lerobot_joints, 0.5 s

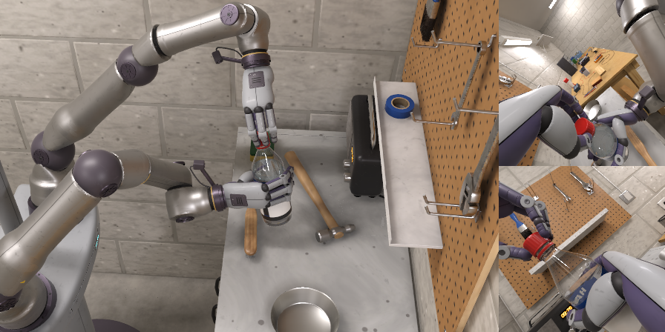R joints -39 50 104 26 -71 45, 624 113 167, 66 75 -2, 72 -63 29, 40, tips 17 16 137, 25 75 137, 6 70 137, -14 74 132. L joints -16 39 29 23 91 -70, 571 109 281, 20 -18 -96, -8 98 -20, 25, tips 17 -34 135, 25 -75 137, 6 -76 137, -14 -74 134. Camera 643 -985 1313, -6 69 -72, 100 9 0
{"right_j1.pos": -39.1, "right_j2.pos": 50.5, "right_j3.pos": 103.9, "right_j4.pos": 25.7, "right_j5.pos": -70.7, "right_j6.pos": 45.3, "right_grip.pos": 38, "right_thumb_x.pos": 17.1, "right_thumb_y.pos": 16.2, "right_thumb_z.pos": 136.6, "right_index_x.pos": 24.7, "right_index_y.pos": 75.2, "right_index_z.pos": 136.7, "right_middle_x.pos": 5.5, "right_middle_y.pos": 70.3, "right_middle_z.pos": 136.5, "right_ring_x.pos": -13.8, "right_ring_y.pos": 73.7, "right_ring_z.pos": 132.3, "left_j1.pos": -15.5, "left_j2.pos": 38.8, "left_j3.pos": 28.8, "left_j4.pos": 23.2, "left_j5.pos": 91.5, "left_j6.pos": -69.8, "left_grip.pos": 24, "left_thumb_x.pos": 16.8, "left_thumb_y.pos": -34.1, "left_thumb_z.pos": 135.1, "left_index_x.pos": 24.7, "left_index_y.pos": -75.4, "left_index_z.pos": 137.5, "left_middle_x.pos": 5.5, "left_middle_y.pos": -76.3, "left_middle_z.pos": 137.4, "left_ring_x.pos": -13.8, "left_ring_y.pos": -74.1, "left_ring_z.pos": 134.1}

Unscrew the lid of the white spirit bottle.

{"right_j1.pos": -39.1, "right_j2.pos": 50.2, "right_j3.pos": 103.9, "right_j4.pos": 25.8, "right_j5.pos": -70.2, "right_j6.pos": 45.0, "right_grip.pos": 24, "right_thumb_x.pos": 18.7, "right_thumb_y.pos": 28.6, "right_thumb_z.pos": 136.3, "right_index_x.pos": 25.6, "right_index_y.pos": 66.8, "right_index_z.pos": 135.4, "right_middle_x.pos": 4.5, "right_middle_y.pos": 69.9, "right_middle_z.pos": 136.4, "right_ring_x.pos": -14.0, "right_ring_y.pos": 73.2, "right_ring_z.pos": 132.6, "left_j1.pos": -20.2, "left_j2.pos": 21.7, "left_j3.pos": 66.4, "left_j4.pos": 9.9, "left_j5.pos": 53.7, "left_j6.pos": -39.4, "left_grip.pos": 10, "left_thumb_x.pos": 23.1, "left_thumb_y.pos": -79.8, "left_thumb_z.pos": 110.3, "left_index_x.pos": 21.6, "left_index_y.pos": -42.6, "left_index_z.pos": 124.7, "left_middle_x.pos": 5.5, "left_middle_y.pos": -57.1, "left_middle_z.pos": 130.4, "left_ring_x.pos": -13.8, "left_ring_y.pos": -71.1, "left_ring_z.pos": 134.1}
